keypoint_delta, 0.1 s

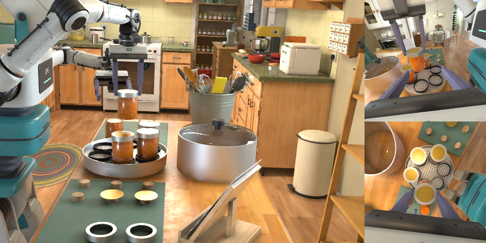R -180 312 1532, 0 100 -1, -96 0 -26, 72. L -239 352 1622, 22 34 -91, -97 0 -24, 108. Camera 561, 1 26 97, 100 -5 0

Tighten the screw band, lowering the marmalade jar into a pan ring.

R503526518485501512512501492 L478509549511499497508500508
